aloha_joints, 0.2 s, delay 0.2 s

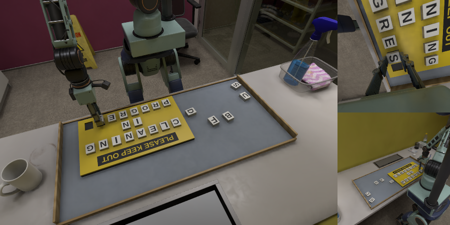R joints 77 46 35 117 -49 33 -98, 315 -321 812, 0 0 -100, 100 1 0, 41. Torso joints 367. Base. Camera 904 -190 1400, -64 20 -74, 33 94 -4
[1.349, 0.801, 0.610, 2.035, -0.858, 0.579, -1.705, 0.30, 0.367, 0.000, 0.000, 0.000]

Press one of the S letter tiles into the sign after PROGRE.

[1.329, 0.824, 0.585, 2.029, -0.879, 0.558, -1.686, 0.22, 0.367, 0.000, 0.000, 0.000]
